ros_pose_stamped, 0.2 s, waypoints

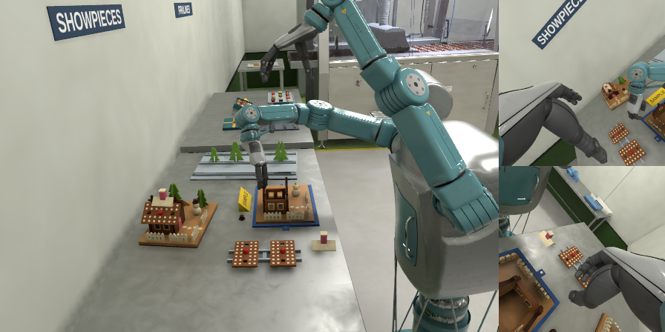R 589 -111 163, 0 -2 -100, -22 98 -2, 27, tips 15 26 124, 24 67 125, 6 69 125. L 496 9 525, 6 0 -100, -100 0 -6, 96, tips 15 12 123, 21 -106 124, 4 -106 125. Base. Camera 530 1039 711, 7 -92 -39, -100 -5 -6
right_pose: {position: {x: 0.5889, y: -0.1108, z: 0.1634}, orientation: {x: 0.110, y: -0.994, z: 0.012, w: 0.000}}
right_gripper: {position: 0.0267}
right_thumb: {thumb_x: 0.0151, thumb_y: 0.0261, thumb_z: 0.1240}
right_index: {index_x: 0.0238, index_y: 0.0668, index_z: 0.1254}
right_middle: {middle_x: 0.0064, middle_y: 0.0687, middle_z: 0.1250}
left_pose: {position: {x: 0.4959, y: 0.0091, z: 0.5246}, orientation: {x: -0.707, y: 0.707, z: -0.021, w: 0.022}}
left_gripper: {position: 0.0960}
left_thumb: {thumb_x: 0.0152, thumb_y: 0.0120, thumb_z: 0.1231}
left_index: {index_x: 0.0212, index_y: -0.1057, index_z: 0.1242}
left_middle: {middle_x: 0.0041, middle_y: -0.1062, middle_z: 0.1253}
base: {forward: 0.0000, left: 0.0000, turn_left: 0.000}

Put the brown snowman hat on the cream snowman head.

right_pose: {position: {x: 0.6173, y: -0.1308, z: 0.1152}, orientation: {x: -0.050, y: -0.999, z: 0.006, w: 0.000}}
right_thumb: {thumb_x: 0.0152, thumb_y: 0.0257, thumb_z: 0.1240}
right_index: {index_x: 0.0238, index_y: 0.0677, index_z: 0.1253}
right_middle: {middle_x: 0.0061, middle_y: 0.0674, middle_z: 0.1246}
left_pose: {position: {x: 0.4961, y: 0.0100, z: 0.5245}, orientation: {x: -0.709, y: 0.705, z: -0.018, w: 0.019}}
base: {forward: -0.0001, left: 0.0000, turn_left: 0.000}
